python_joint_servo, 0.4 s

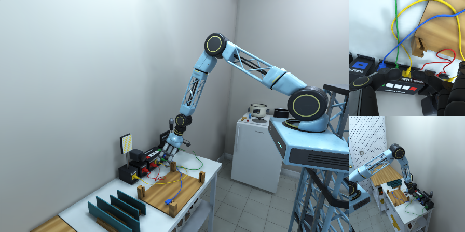R joints 23 56 9 109 0 -3 -108, 739 -161 97, 35 1 -94, 2 100 2, 26, tips 0 -26 157, 30 125 157, 0 23 160, -30 125 157. Torso joints 759. Camera 382 921 710, 27 -92 -28, -96 -29 1
arm.servo_j([0.402, 0.974, 0.156, 1.895, 0.007, -0.059, -1.890])
arm.gripper.move(0.026)
arm.move_thumb(0.000, -0.026, 0.157)
arm.move_index(0.030, 0.125, 0.157)
arm.move_middle(0.000, 0.023, 0.160)
arm.move_ring(-0.030, 0.125, 0.157)
torso.move(0.759)

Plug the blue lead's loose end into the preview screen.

arm.servo_j([0.400, 0.968, 0.239, 1.956, -0.144, -0.023, -1.988])
arm.move_ring(-0.030, 0.125, 0.156)
